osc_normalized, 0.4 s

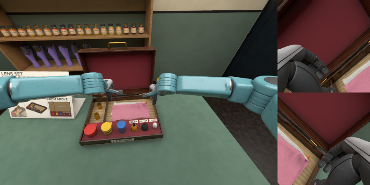R 543 -123 157, 1 1 -100, 100 1 1, 28, tips 15 25 125, 21 68 125, 4 68 125. L 557 106 201, 15 0 -99, -99 -1 -15, 30, tips 15 -25 124, 21 -70 126, 4 -69 125. Base. Head -5 42. Camera 130 -7 595, 74 -6 -67, -9 -100 0

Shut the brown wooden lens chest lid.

[-0.107, -0.222, 0.125, 0.000, 0.000, 0.000, 0.42, 0.000, 0.000, 0.000, 0.000, 0.000, 0.000, 0.000, 0.000, 0.000, 0.128, -0.064, 0.431, -0.005, -0.164, 0.001, 0.38, 0.000, 0.000, 0.000, 0.000, 0.000, 0.000, 0.000, 0.000, 0.000, 0.000, 0.000, 0.000, 0.000, 0.000]
